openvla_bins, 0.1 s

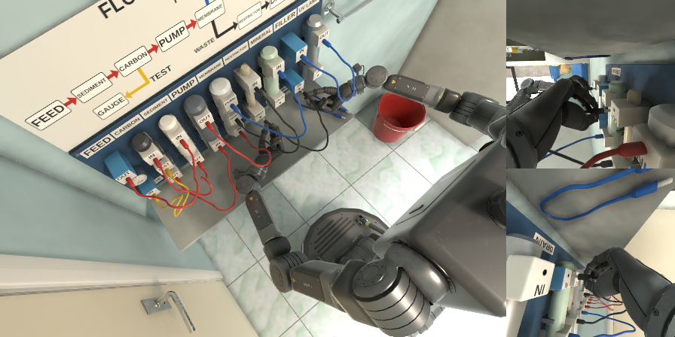R 202 -258 976, -99 -7 -12, -14 69 71, 6, tips 15 39 124, 24 60 126, 7 59 126, -10 43 56, -22 42 51. L 57 -144 955, -2 -97 -25, -82 16 -56, 6, tips 15 -34 124, 24 -54 125, 5 -56 125, -10 -43 56, -22 -42 51. Base. Camera 972, -11 -36 -92

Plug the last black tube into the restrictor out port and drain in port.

127 126 129 128 128 128 0 128 128 128 128 128 128 128 128 128 128 128 128 128 128 128 127 126 129 128 128 128 0 128 128 128 128 128 128 128 128 128 128 128 128 128 128 128 128 128 128
